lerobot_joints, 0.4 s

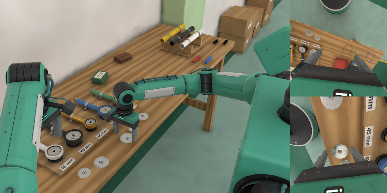R joints 55 42 -63 96 66 -95 145, 596 -249 834, -1 0 -100, 99 -14 -1, 77. L joints 101 34 -84 90 -81 101 -123, 622 166 1118, 0 0 -100, 0 100 0, 110. Torso joints 628. Camera 156 599 1681, 32 -76 -56, -92 -40 2
{"right_j1.pos": 55.5, "right_j2.pos": 42.2, "right_j3.pos": -62.7, "right_j4.pos": 96.4, "right_j5.pos": 65.7, "right_j6.pos": -95.3, "right_j7.pos": 145.0, "right_grip.pos": 70, "left_j1.pos": 100.5, "left_j2.pos": 34.5, "left_j3.pos": -84.5, "left_j4.pos": 90.4, "left_j5.pos": -81.2, "left_j6.pos": 101.3, "left_j7.pos": -122.7, "left_grip.pos": 100, "t1.pos": 628.3}

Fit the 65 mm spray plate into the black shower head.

{"right_j1.pos": 55.0, "right_j2.pos": 43.9, "right_j3.pos": -62.2, "right_j4.pos": 96.3, "right_j5.pos": 65.9, "right_j6.pos": -94.7, "right_j7.pos": 143.4, "right_grip.pos": 70, "left_j1.pos": 100.5, "left_j2.pos": 34.5, "left_j3.pos": -84.5, "left_j4.pos": 90.4, "left_j5.pos": -81.2, "left_j6.pos": 101.3, "left_j7.pos": -122.8, "left_grip.pos": 100, "t1.pos": 628.3}
